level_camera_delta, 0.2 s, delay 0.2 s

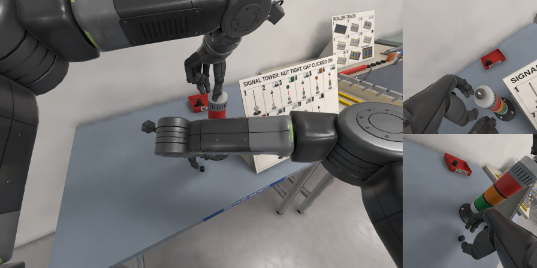R -21 410 322, 0 100 0, 54 0 84, 29, tips 15 25 124, 24 69 125, 6 69 125, -10 40 67, -21 39 60. L 14 208 391, 0 100 1, 50 1 -86, 32, tips 15 -23 124, 24 -70 125, 6 -70 126, -10 -40 66, -22 -39 60. Base. Head 13 31. Camera 463, -3 67 74, 100 4 0

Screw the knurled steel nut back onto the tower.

R503501501500500500501t500499500i500500500m500500500r500499499l501500499 L547501538499496501499t500500501i500500500m500500500r500499499l500500500 B500500500
